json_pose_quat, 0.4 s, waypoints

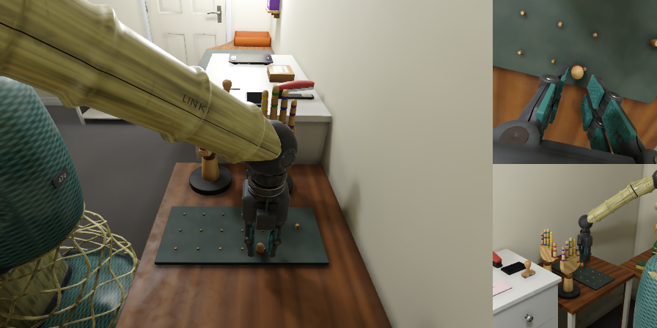R 718 -190 65, 0 0 -100, 100 -3 0, 30. Base. Camera 674 -525 506, 2 81 -58, 100 -1 2
{"arm": {"position": [0.718, -0.190, 0.065], "rotation": [0.001, 0.717, 0.697, 0.001], "gripper": 0.030}, "base": [0.000, 0.000, 0.000]}

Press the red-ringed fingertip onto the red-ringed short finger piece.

{"arm": {"position": [0.716, -0.189, 0.040]}}
